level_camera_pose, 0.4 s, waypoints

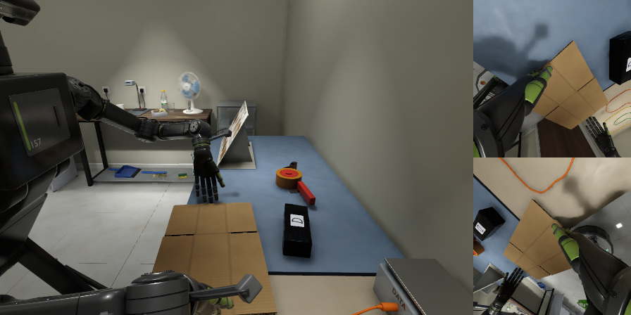R -65 379 375, -5 13 99, 15 98 -12, 30, tips 55 104 75, 27 142 100, 4 156 99, -18 145 98, -40 123 85. L -93 387 744, 9 22 -97, -12 -97 -23, 30, tips 55 -104 74, 26 -141 100, 4 -157 97, -17 -145 98, -40 -124 84. Base. Camera 498, 0 37 93, 100 0 0
R484595344495513599515598488030t500500500i500500500m500500500r500500500l500500500 L477597436509522403488403477030t500500500i500500500m500500500r500500500l500500500 B500500500

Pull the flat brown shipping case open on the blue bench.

R484593346494507600515599494017i500503496m500495504r500499501 L476596441505493400486401506026t500501501i501498497m500505507r499500500l500499499 B500501500
